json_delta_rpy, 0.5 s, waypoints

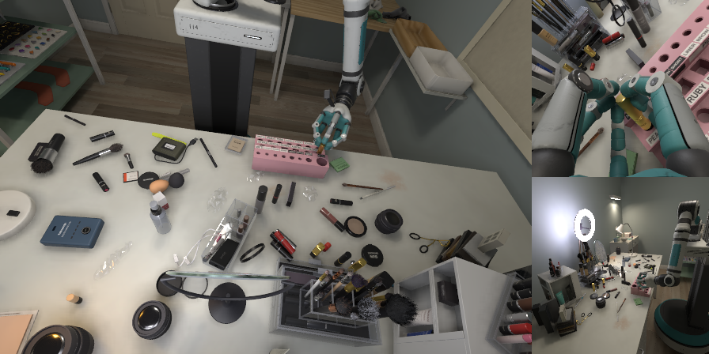R 402 404 117, 86 -37 -35, -32 13 -94, 20, tips 0 -16 143, 14 -5 141, 14 13 143, -14 13 143, -14 -4 142. Base. Camera 974 160 661, -60 9 -80, -4 99 14

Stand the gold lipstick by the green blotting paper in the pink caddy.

{"arm": {"position": {"x": 5.1, "y": -2.2, "z": -13.7}, "rotation": {"roll": -0.4, "pitch": -0.7, "yaw": 0.0}, "grip": 0.03, "thumb": {"thumb_x": 0.0, "thumb_y": 0.1, "thumb_z": 0.0}, "index": {"index_x": -1.1, "index_y": 0.5, "index_z": -0.6}, "middle": {"middle_x": -6.5, "middle_y": -2.3, "middle_z": -2.7}, "ring": {"ring_x": 6.7, "ring_y": -2.1, "ring_z": -2.6}, "little": {"little_x": 0.6, "little_y": 0.2, "little_z": -1.2}}}
